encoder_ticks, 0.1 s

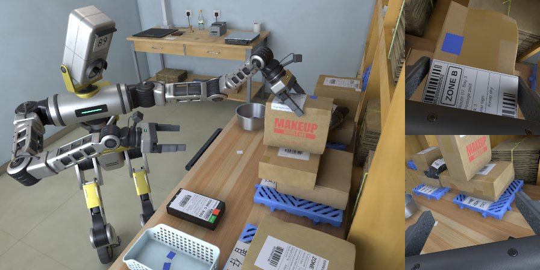R joints 79 0 -72 86 -98 29 -4, 415 272 294, 9 97 -21, 100 -9 0, 110. L joints 80 74 -34 67 -135 89 22, 453 698 337, 48 51 -71, 73 -68 0, 110. Torso joints 303. Camera 1176 141 783, -81 23 -54, 31 95 -7
2950,2048,1231,3031,934,2380,1997,110,2957,2893,1657,2814,511,3066,2302,110,303

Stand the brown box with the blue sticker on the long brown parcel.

2951,2047,1232,3030,934,2380,1997,110,2963,2899,1660,2838,514,3086,2310,110,303
